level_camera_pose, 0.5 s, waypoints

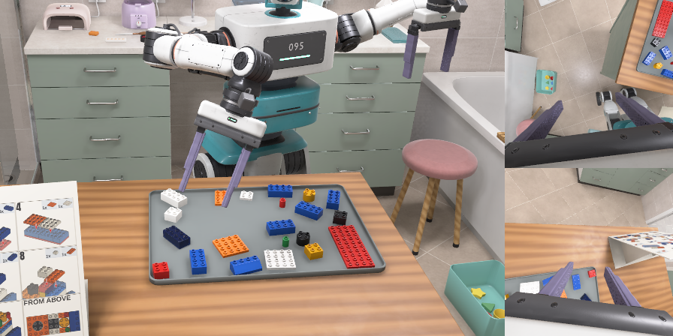R -62 609 1016, -31 89 -33, -95 -29 11, 76. L 501 541 1601, 0 100 0, -87 0 -49, 128. Base. Camera 838, 2 48 88, 100 -5 0
R484652504469589467405471511076 L625635650500600500413500451128 B500500500

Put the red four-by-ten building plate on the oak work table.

R525672523486597482401485497076
